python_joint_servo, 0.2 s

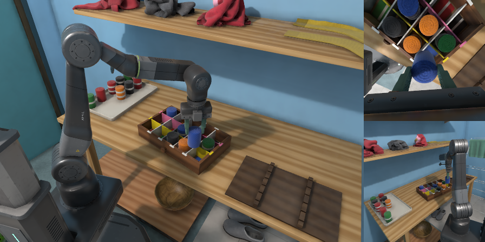R joints 54 25 79 0 76 -74, 287 -418 176, 0 0 -100, 34 -94 0, 51. Torso joints 322. Base. Camera -441 -540 768, 78 19 -60, 24 -97 1
arm.servo_j([0.938, 0.431, 1.385, 0.004, 1.327, -1.288])
arm.gripper.move(0.051)
torso.move(0.322)
base.move(0.000, 0.000, 0.000)

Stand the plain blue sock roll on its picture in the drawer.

arm.servo_j([0.970, 0.461, 1.360, -0.001, 1.319, -1.319])
arm.gripper.move(0.036)
